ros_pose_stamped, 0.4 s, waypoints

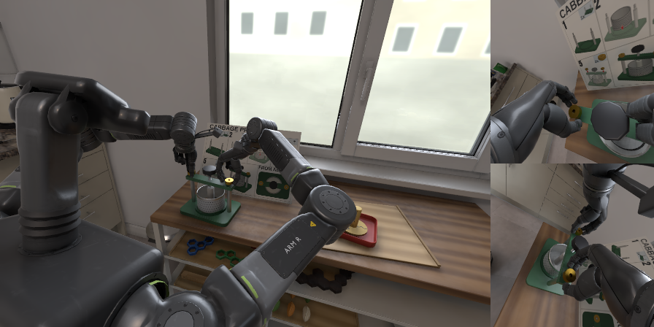R 585 -46 154, 0 1 -100, 16 99 1, 33, tips 15 23 124, 24 71 126, 7 71 125, -10 40 66, -22 39 59. L 586 110 155, 0 0 -100, -78 -63 0, 34, tips 15 -22 124, 24 -71 126, 6 -71 125, -10 -40 66, -22 -39 59. Base. Camera -25 -341 539, 84 33 -43, 38 -93 3
right_pose: {position: {x: 0.5848, y: -0.0458, z: 0.1545}, orientation: {x: -0.078, y: -0.997, z: -0.003, w: 0.001}}
right_gripper: {position: 0.0332}
right_thumb: {thumb_x: 0.0149, thumb_y: 0.0227, thumb_z: 0.1243}
right_index: {index_x: 0.0240, index_y: 0.0707, index_z: 0.1256}
right_middle: {middle_x: 0.0066, middle_y: 0.0712, middle_z: 0.1252}
right_ring: {ring_x: -0.0102, ring_y: 0.0400, ring_z: 0.0658}
right_little: {little_x: -0.0217, little_y: 0.0389, little_z: 0.0592}
left_pose: {position: {x: 0.5860, y: 0.1100, z: 0.1548}, orientation: {x: -0.903, y: 0.430, z: -0.002, w: 0.000}}
left_gripper: {position: 0.0337}
left_thumb: {thumb_x: 0.0146, thumb_y: -0.0224, thumb_z: 0.1241}
left_index: {index_x: 0.0238, index_y: -0.0708, index_z: 0.1258}
left_middle: {middle_x: 0.0064, middle_y: -0.0712, middle_z: 0.1253}
left_ring: {ring_x: -0.0099, ring_y: -0.0403, ring_z: 0.0660}
left_little: {little_x: -0.0215, little_y: -0.0394, little_z: 0.0591}
base: {forward: 0.0000, left: 0.0000, turn_left: 0.000}

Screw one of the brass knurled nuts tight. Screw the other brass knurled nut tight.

right_pose: {position: {x: 0.5848, y: -0.0463, z: 0.1548}, orientation: {x: -0.187, y: -0.982, z: 0.001, w: 0.003}}
right_gripper: {position: 0.0092}
right_thumb: {thumb_x: 0.0149, thumb_y: 0.0299, thumb_z: 0.1233}
right_index: {index_x: 0.0230, index_y: 0.0632, index_z: 0.1246}
right_middle: {middle_x: 0.0066, middle_y: 0.0654, middle_z: 0.1243}
right_ring: {ring_x: -0.0103, ring_y: 0.0407, ring_z: 0.0656}
right_little: {little_x: -0.0214, little_y: 0.0389, little_z: 0.0593}
left_pose: {position: {x: 0.5860, y: 0.1098, z: 0.1546}, orientation: {x: -0.850, y: 0.527, z: 0.000, w: 0.000}}
left_gripper: {position: 0.0203}
left_thumb: {thumb_x: 0.0147, thumb_y: -0.0293, thumb_z: 0.1241}
left_index: {index_x: 0.0238, index_y: -0.0639, index_z: 0.1248}
left_middle: {middle_x: 0.0063, middle_y: -0.0639, middle_z: 0.1253}
left_ring: {ring_x: -0.0099, ring_y: -0.0404, ring_z: 0.0653}
left_little: {little_x: -0.0213, little_y: -0.0394, little_z: 0.0592}
base: {forward: 0.0002, left: 0.0001, turn_left: 0.000}
